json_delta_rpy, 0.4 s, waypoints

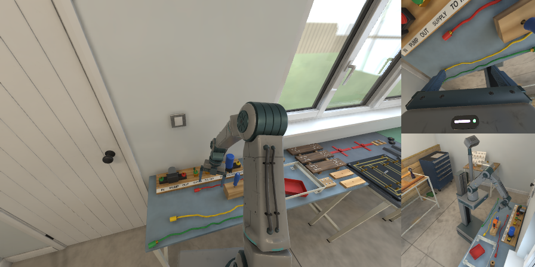R 466 69 180, -26 16 -95, -26 -96 -9, 110. Base. Camera 11 146 844, 81 -4 -59, -5 -100 0

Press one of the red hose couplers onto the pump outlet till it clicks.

{"arm": {"position": {"x": 43.9, "y": 31.4, "z": -64.1}, "rotation": {"roll": 2.6, "pitch": 10.0, "yaw": -38.5}}, "base": {"forward": -0.1, "left": 0.0, "turn_left": 0.0}}
